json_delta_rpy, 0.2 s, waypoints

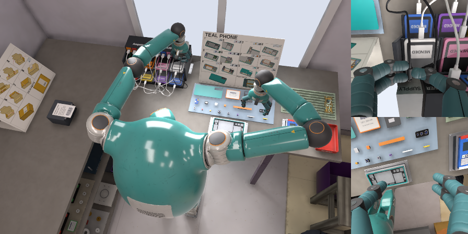R 328 -371 194, -1 0 -100, -19 -98 0, 85, tips 0 -51 146, 12 50 147, -12 50 147. L 612 44 138, 3 0 -100, 9 100 0, 3, tips 0 11 129, 12 -9 130, -12 -9 131. Base. Camera -357 -240 1348, 44 18 -88, 21 -97 -9

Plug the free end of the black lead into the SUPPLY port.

{"right": {"position": {"x": 0.3, "y": 1.2, "z": -0.7}, "rotation": {"roll": 0.1, "pitch": 0.0, "yaw": 0.0}, "thumb": {"thumb_x": 0.0, "thumb_y": 0.2, "thumb_z": -0.6}, "index": {"index_x": 0.0, "index_y": 0.6, "index_z": -0.4}, "middle": {"middle_x": 0.0, "middle_y": -0.4, "middle_z": 0.0}}, "left": {"position": {"x": 13.5, "y": 2.2, "z": -0.1}, "rotation": {"roll": 0.1, "pitch": -0.5, "yaw": -0.6}, "grip": 0.00, "thumb": {"thumb_x": 0.0, "thumb_y": -8.6, "thumb_z": -5.0}, "index": {"index_x": 0.0, "index_y": 7.5, "index_z": -4.2}, "middle": {"middle_x": 0.0, "middle_y": 9.2, "middle_z": -4.3}}, "base": {"forward": 0.1, "left": 0.4, "turn_left": 0.0}}
